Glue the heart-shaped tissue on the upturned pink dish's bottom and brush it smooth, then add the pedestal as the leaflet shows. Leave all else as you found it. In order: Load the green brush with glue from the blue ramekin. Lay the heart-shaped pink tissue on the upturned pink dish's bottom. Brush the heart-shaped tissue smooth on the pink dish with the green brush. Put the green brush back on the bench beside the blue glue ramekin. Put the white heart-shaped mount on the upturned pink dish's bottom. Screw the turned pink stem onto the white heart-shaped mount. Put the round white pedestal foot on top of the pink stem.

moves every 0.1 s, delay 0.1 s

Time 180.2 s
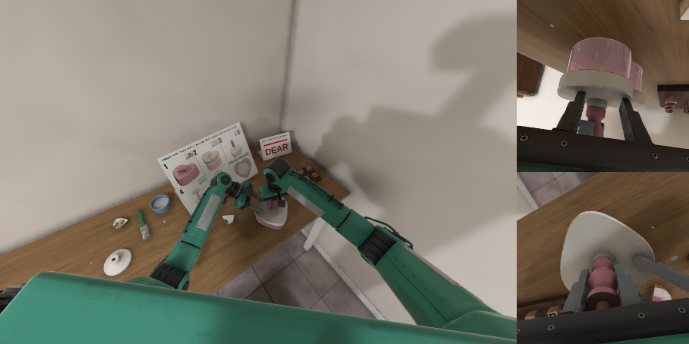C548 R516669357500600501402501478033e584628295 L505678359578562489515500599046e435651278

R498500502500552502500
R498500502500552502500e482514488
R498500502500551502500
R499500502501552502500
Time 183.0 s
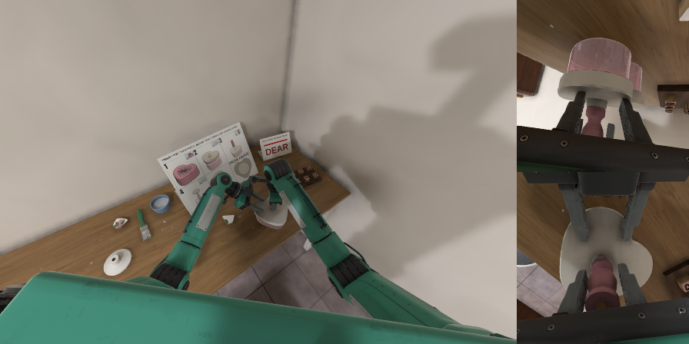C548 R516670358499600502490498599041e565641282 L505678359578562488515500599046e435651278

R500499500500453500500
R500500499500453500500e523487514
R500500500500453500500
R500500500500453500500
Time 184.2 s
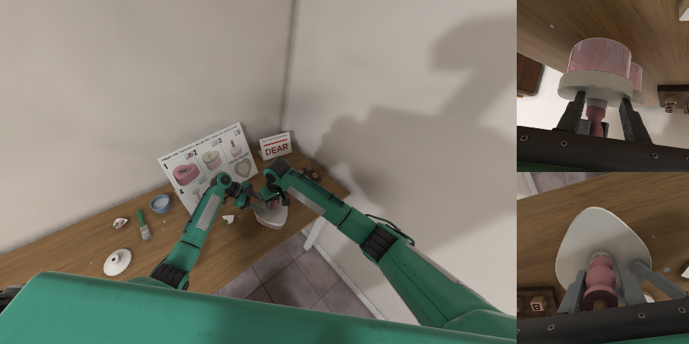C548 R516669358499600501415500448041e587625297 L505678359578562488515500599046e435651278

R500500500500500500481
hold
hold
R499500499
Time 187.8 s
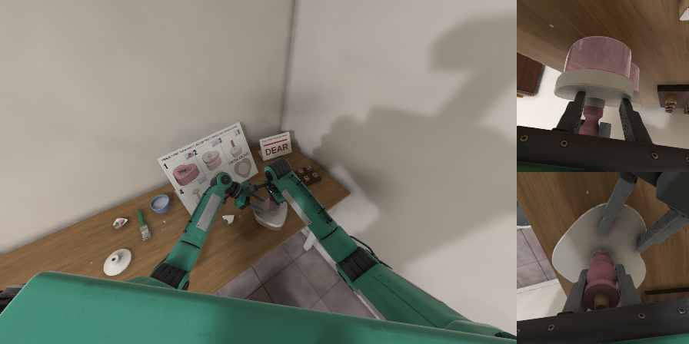C548 R517669357501600500454500589033e570639285 L505678359578562488515500599046e435651278

R500500500
hold
hold
hold
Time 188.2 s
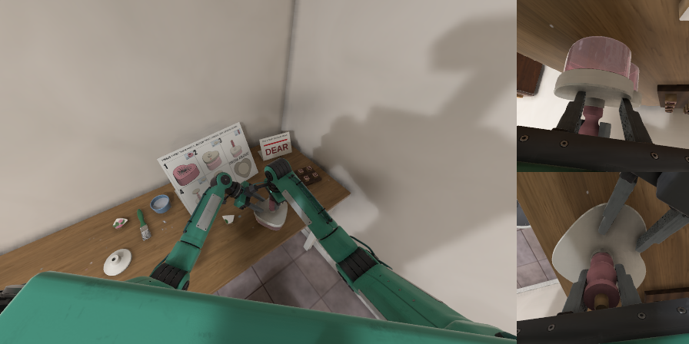C548 R517669357501600500454500589033e570639285 L505678359578562488515500599046e435651278

R500500500500500500527 L499506498
L499501498
L498495499
L495487499
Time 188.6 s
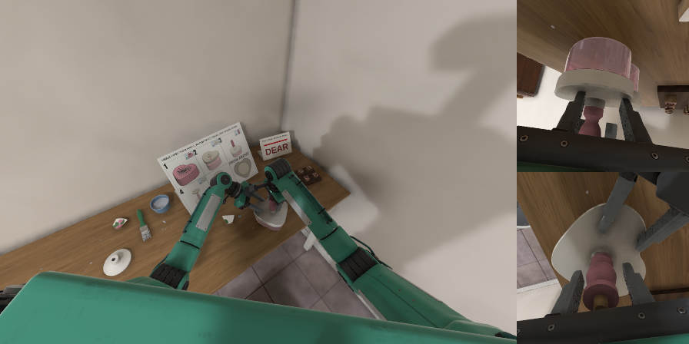C548 R517669357501600500454500589060e570639284 L505678358577563488515501599046e435651277

L488478499
R500497498 L479474499501500501500
R499490500501503500500 L469477495502500502500
R498481501501504500500 L462482488503501504500
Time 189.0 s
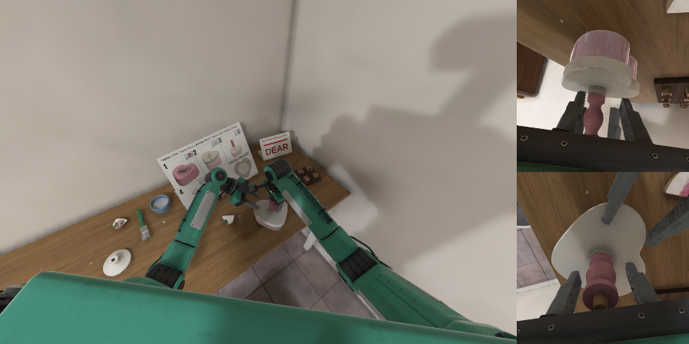C548 R517669357501600500454500589060e570639284 L499670358576564489514499599046e431650277

R499472500 L456487482504501506500e471500486
R499466499 L452490479505501507500e469500482
R500470499e504488515 L451492477505502507500e466498480
R501478499e513485517 L451493477505502507506e464496480
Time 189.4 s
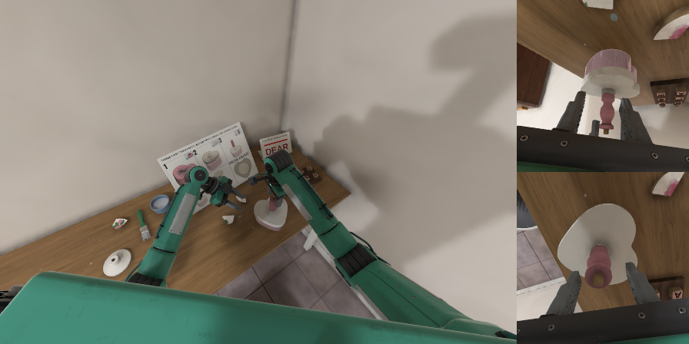C548 R516658357501600501457499590060e569637287 L481663351570571493515494599046e418651270

R502488499e511489511 L451495478506503509500e463493480
L452496478507504512508e456488481
R500500499 L452497478508504514500e453484480
L452498478509504515508e458483477
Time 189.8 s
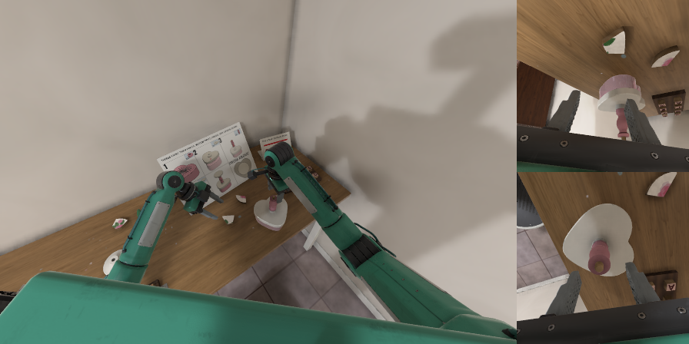C548 R517652357501600501457499590060e573633291 L459661342559581498521488597060e400647260

L452499478509504515500e463482475
L453500477508504515500e465481472
L453501477507504516500e466479471
L453501477507505516500e468477470
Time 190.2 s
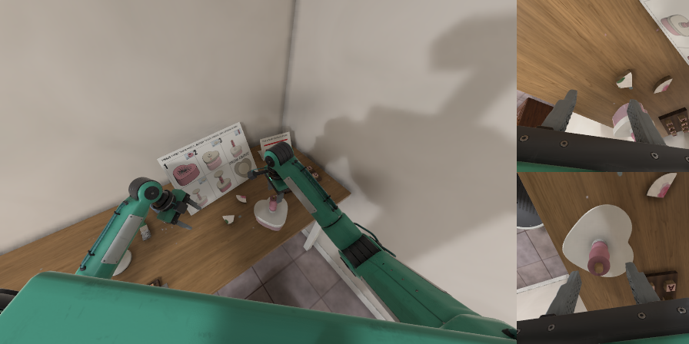C548 R517652357501600501457500590060e573633291 L437660333539592506530480593068e382639248

L452502477506505516500e470475468
L453503477506505516505e474473466
L453504476506505516500e477472464
L453504475506505516497e481472462
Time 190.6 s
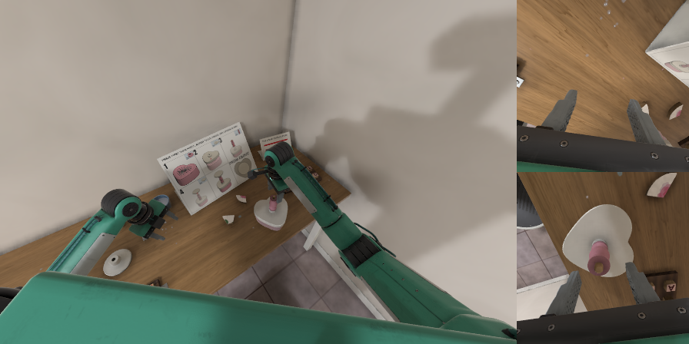C548 R517652357501600501457500590060e573633291 L416661323517598514542480588073e369628233

L453505475505505517500e486473462
L453506476504505517500e491474463
L453507475504504517500e494474463
L454507474504504517500e498476463
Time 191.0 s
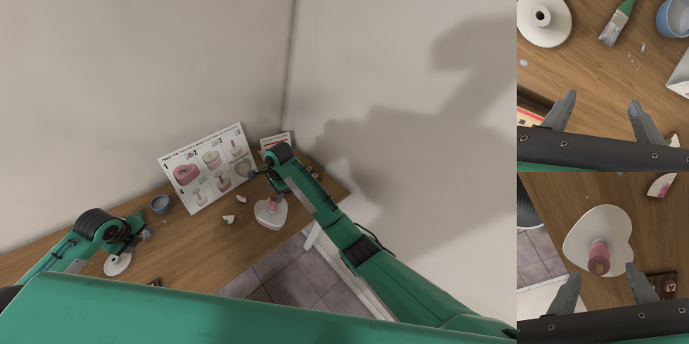C548 R517652358501600501457500590060e573633292 L394664313494598521554485583070e363616215

L455507475503504517500e502479465
L458507476503504516500e504481468
L467506481502503513500e505487475
L477504486501502509500
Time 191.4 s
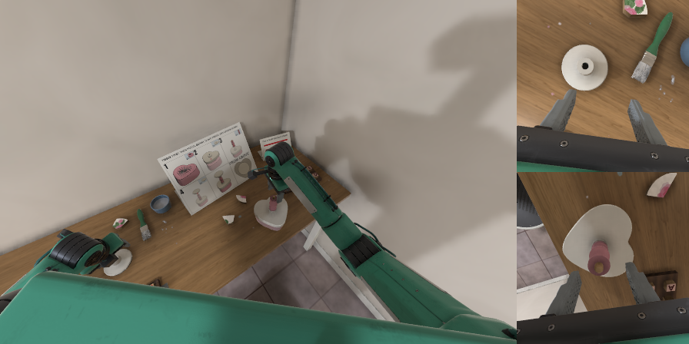C548 R517652358501600501457500590060e573633292 L374667302472592527562495578070e363605199

L489502493501501505500
hold
L501499499
hold
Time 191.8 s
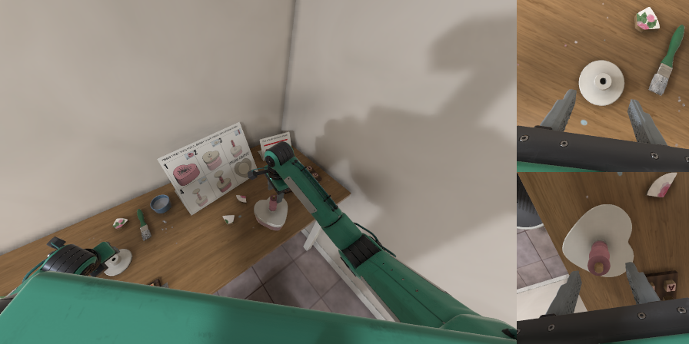C548 R517652358501600501457500590060e573633292 L368668299465589529564500577070e364603195

hold
hold
R502499498 L502499499
L503499499
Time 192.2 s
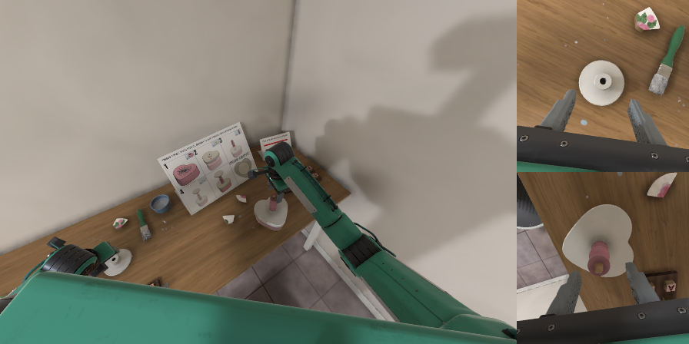C548 R517652358501600501457500590060e573633292 L368668299465589529564500577070e364603194

R502499498
hold
hold
hold
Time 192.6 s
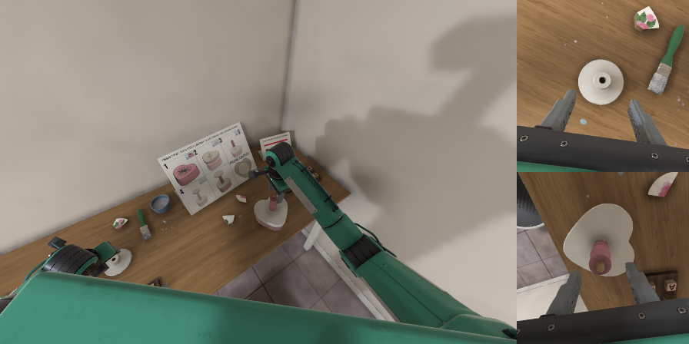C548 R517652357501600501457499590060e574633291 L368668299465589529564500577070e364603194

L498506501500500500497
L494514505500500500490
L491522508
L488527510500500500496
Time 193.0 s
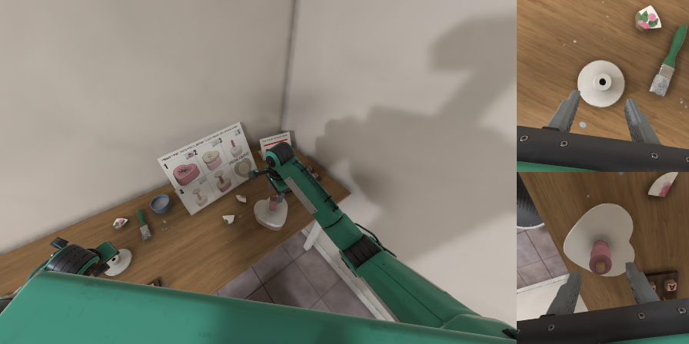C548 R517652357501600501457499590060e574633292 L367671300465589529564500577060e364604196

L490526509
L492521507
L494516504e503510506
L496513503
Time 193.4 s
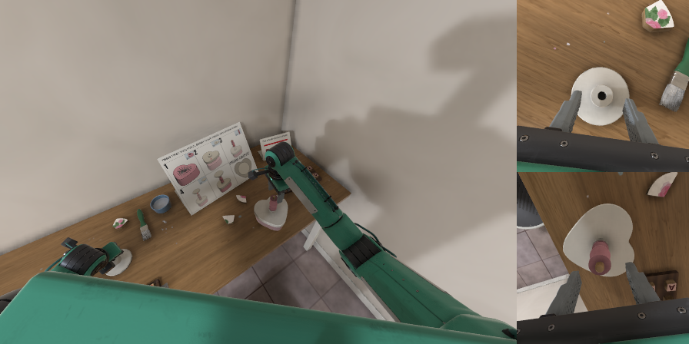C548 R517652357501600501457500590060e574633291 L362683304465589529564500577056e364608201

L497512503
L497510503
L498505501
hold
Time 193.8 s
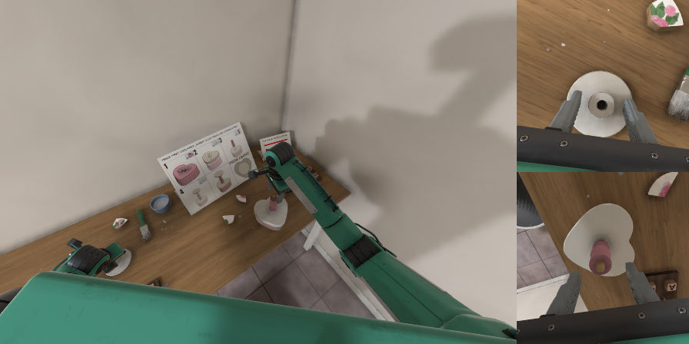C548 R517652357501600501457500590060e574633291 L360689306465589529564500577056e365611203

hold
L501499499500500500460
L500499499500500500460
L500499499501500500460
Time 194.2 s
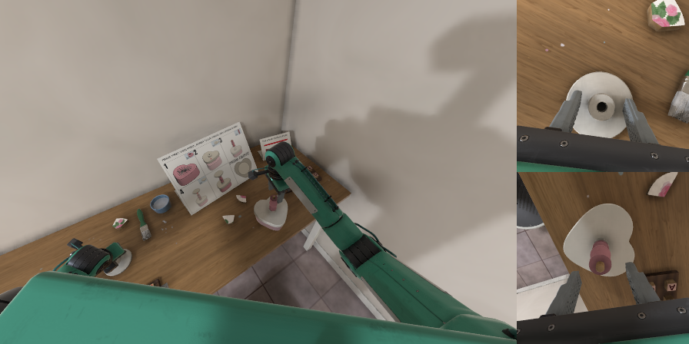C548 R517652357501600501457499590060e574633292 L360689306465589529564500577050e365611203

L501499499501500500490
L501499499500500500490
L501499499500500500490
hold
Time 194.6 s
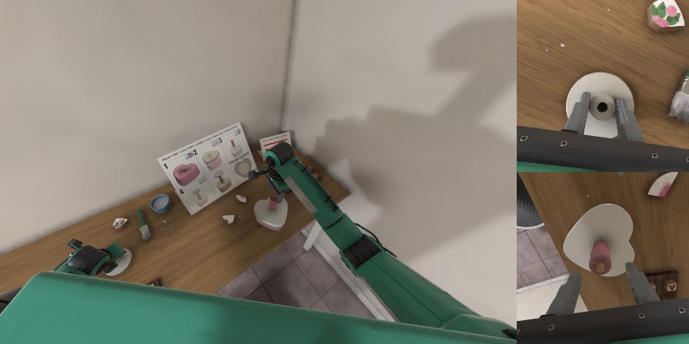C548 R517652357501600501457500590060e574633292 L360689306465589529564500577033e365611203

hold
hold
hold
R499495502501499503500e504497502 L501489499
